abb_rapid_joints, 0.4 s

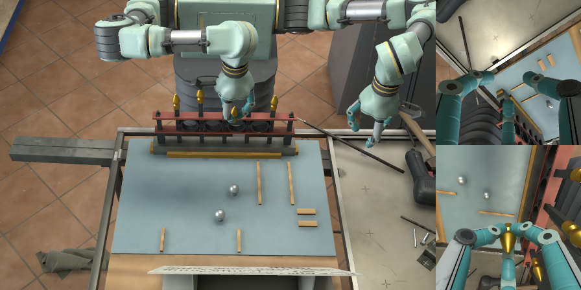R joints 115 9 -86 94 -105 118 68, 418 29 271, 0 0 -100, -93 36 0, 8, tips 0 -11 146, 9 5 146, -11 7 147. L joints 134 54 -118 93 -106 120 -8, 467 361 274, 0 0 -100, 100 -4 0, 46, tips 0 31 147, 27 -15 147, -27 -15 146. Torso joints 386. Base. Camera 1276 20 1186, -64 -2 -77, -4 100 0
T_ROB_R: MoveAbsJ [115.3,9.3,-86.0,94.0,-104.5,117.9,68.0], vmax, fine, tool0;
T_ROB_R: g_MoveTo 7.5;
T_ROB_R: Set_thumb [0.0,-11.2,146.0];
T_ROB_R: Set_index [9.3,5.5,146.0];
T_ROB_R: Set_middle [-11.5,6.7,146.5];
T_ROB_L: MoveAbsJ [133.8,53.6,-117.9,93.3,-106.1,120.3,-8.4], vmax, fine, tool0;
T_ROB_L: g_MoveTo 46.0;
T_ROB_L: Set_thumb [0.0,31.1,146.7];
T_ROB_L: Set_index [27.1,-15.1,147.1];
T_ROB_L: Set_middle [-26.9,-15.2,146.5];
Set_torso [385.7];
Set_base [0.0,0.0,0.0];

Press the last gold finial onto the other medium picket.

T_ROB_R: MoveAbsJ [116.3,2.5,-78.3,98.2,-103.8,121.2,86.3], vmax, fine, tool0;
T_ROB_R: g_MoveTo 8.4;
T_ROB_R: Set_thumb [0.0,7.1,135.4];
T_ROB_R: Set_index [-12.5,-7.5,129.3];
T_ROB_R: Set_middle [12.1,-7.4,128.8];
T_ROB_L: MoveAbsJ [133.7,53.5,-117.8,93.3,-106.1,120.3,-8.3], vmax, fine, tool0;
T_ROB_L: Set_thumb [0.0,30.9,146.6];
T_ROB_L: Set_index [27.2,-15.1,147.0];
T_ROB_L: Set_middle [-26.9,-15.0,146.4];
Set_base [0.0,-0.1,0.0];
